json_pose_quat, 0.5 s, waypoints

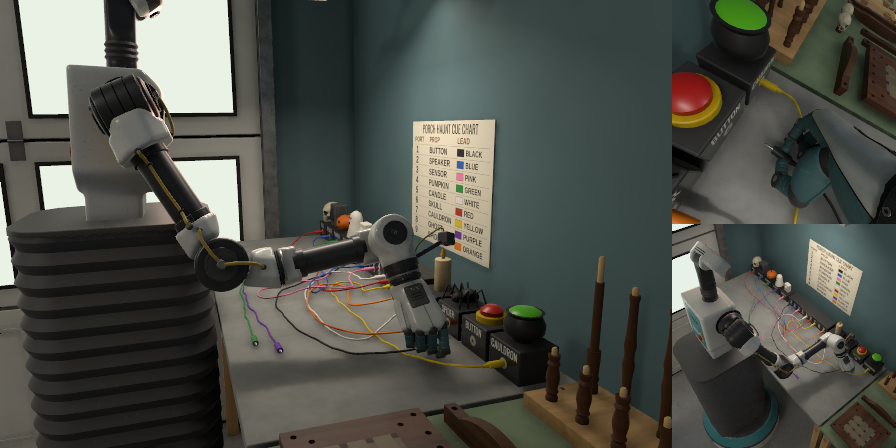R 524 -423 14, 21 20 -96, 0 -98 -21, 1, tips 19 35 106, 19 57 108, 7 45 62, -10 43 56, -22 42 51. Base. Camera 117 -1198 419, 28 94 -19, 96 -29 -2
{"arm": {"position": [0.524, -0.423, 0.014], "rotation": [0.104, -0.989, 0.011, -0.106], "gripper": 0.001, "thumb": [0.019, 0.035, 0.106], "index": [0.019, 0.057, 0.108], "middle": [0.007, 0.045, 0.062], "ring": [-0.010, 0.043, 0.056], "little": [-0.022, 0.042, 0.051]}, "base": [0.000, 0.000, 0.000]}

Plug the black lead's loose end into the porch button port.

{"arm": {"position": [0.544, -0.424, 0.014], "rotation": [0.112, -0.988, -0.033, -0.103], "gripper": 0.000, "thumb": [0.020, 0.040, 0.104], "index": [0.020, 0.051, 0.106], "little": [-0.021, 0.042, 0.051]}}
